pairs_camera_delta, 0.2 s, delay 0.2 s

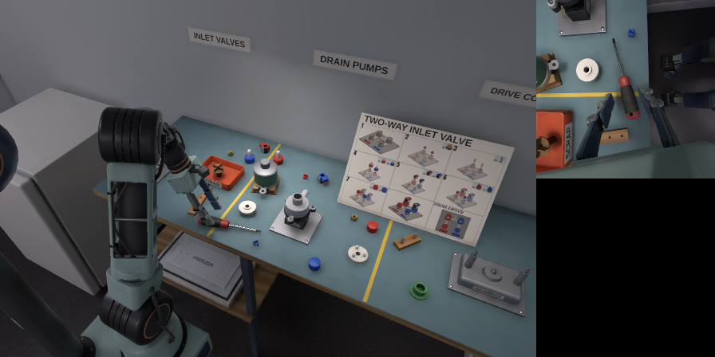R -173 101 1092, 38 74 56, -24 66 -71, 53. Base. Camera 868, -2 -74 -68

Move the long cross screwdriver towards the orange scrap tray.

position x=+7 y=-1 z=-6 rotation rx=+5.6 ry=-16.8 rz=+18.2 | base forward=+0 left=+0 turn_left=+0.0
